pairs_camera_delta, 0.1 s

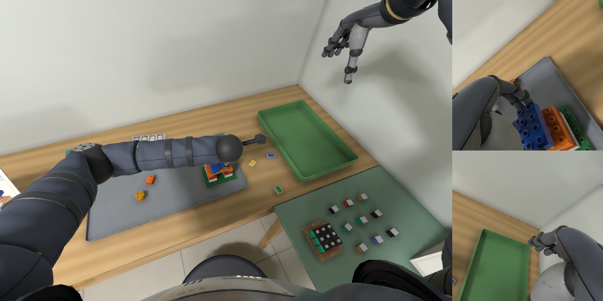R 266 -207 441, 0 59 81, -7 -80 59, 96, tips 15 -12 123, 21 106 124, 4 106 125, -13 107 122, -28 104 102. L -13 25 673, 1 58 81, 33 76 -55, 58, tips 14 -9 124, 24 -82 126, 6 -82 125, -10 -42 56, -22 -42 51. Camera 666, 0 -59 -81

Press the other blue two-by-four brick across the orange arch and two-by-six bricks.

R: position x=+0 y=+0 z=+0 rotation rx=+0.0 ry=+0.1 rz=+0.1 | L: position x=-1 y=+8 z=+9 rotation rx=+0.1 ry=+0.3 rz=-0.3 grip=-15 thumb thumb_x=+2 thumb_y=-28 thumb_z=-5 index index_x=-1 index_y=+15 index_z=-1 middle middle_x=-1 middle_y=+13 middle_z=-2 ring ring_x=+0 ring_y=+1 ring_z=+0 little little_x=+0 little_y=+0 little_z=+0
